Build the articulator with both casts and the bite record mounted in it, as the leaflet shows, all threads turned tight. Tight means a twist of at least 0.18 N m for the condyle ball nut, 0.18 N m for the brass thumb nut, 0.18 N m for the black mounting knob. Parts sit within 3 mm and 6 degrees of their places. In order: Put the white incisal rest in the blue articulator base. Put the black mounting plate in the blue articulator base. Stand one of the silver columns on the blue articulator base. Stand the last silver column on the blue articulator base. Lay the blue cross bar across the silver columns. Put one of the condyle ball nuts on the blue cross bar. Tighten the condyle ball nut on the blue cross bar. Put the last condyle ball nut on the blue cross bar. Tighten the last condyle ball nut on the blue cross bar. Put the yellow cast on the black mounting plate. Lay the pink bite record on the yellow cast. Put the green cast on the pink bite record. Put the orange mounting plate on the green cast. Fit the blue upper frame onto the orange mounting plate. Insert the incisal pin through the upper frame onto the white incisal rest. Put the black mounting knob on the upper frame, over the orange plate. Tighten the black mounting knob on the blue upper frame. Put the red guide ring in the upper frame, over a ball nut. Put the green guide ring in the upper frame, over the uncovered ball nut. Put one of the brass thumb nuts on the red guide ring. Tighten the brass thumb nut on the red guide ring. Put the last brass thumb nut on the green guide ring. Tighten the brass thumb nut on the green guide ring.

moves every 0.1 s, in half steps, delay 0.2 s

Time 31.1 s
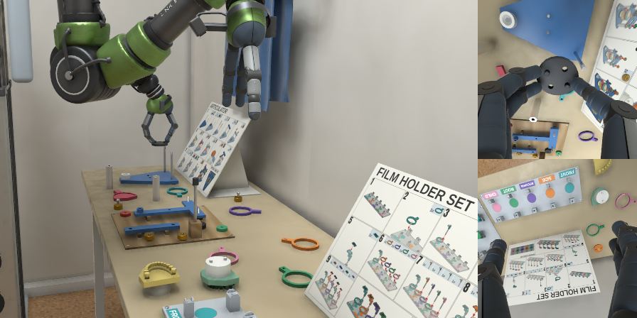C512 R505518451499600500478499597126t500425646i512574647m488574647e433511488 L433579686500600499591501542036t500526645i512473647m488473647e393511598

L459588536504452501500
L468570523502464502500
L482548512502480502500
L491532504
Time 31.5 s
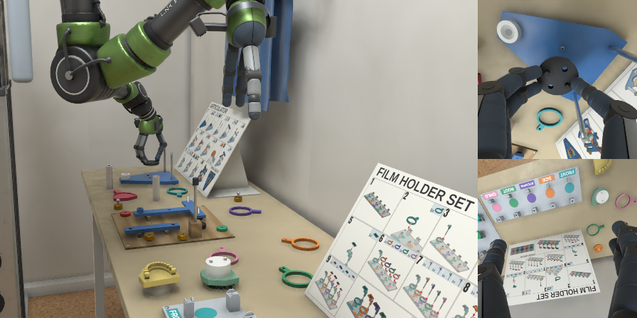C512 R505518451499600500478499597126t500425646i512574647m488574647e433511488 L425597695500600499569500573036t500526645i512473647m488473647e394510604

hold
hold
hold
L500500498
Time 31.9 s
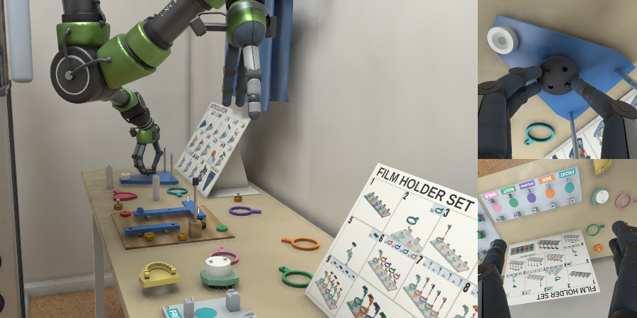C512 R505518451499600500478499597126t500425646i512574647m488574647e433511488 L422604696500600500562500578036t500526645i512473647m488473647e395510607

hold
hold
L502504498
L503510497500498500500
L502512498
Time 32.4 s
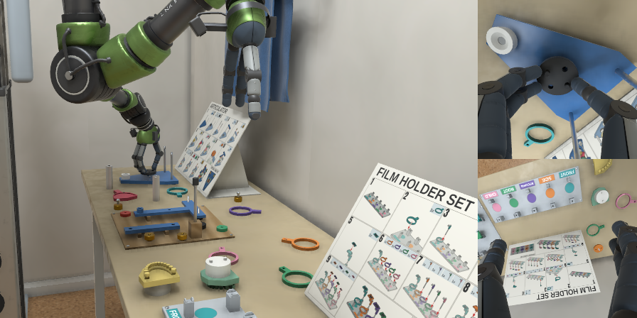C512 R505518451499600500478499597126t500425646i512574647m488574647e433511488 L422605696499600500562500578036t500526645i512473647m488473647e395510607

L500510498
L500510498
L500510500
hold
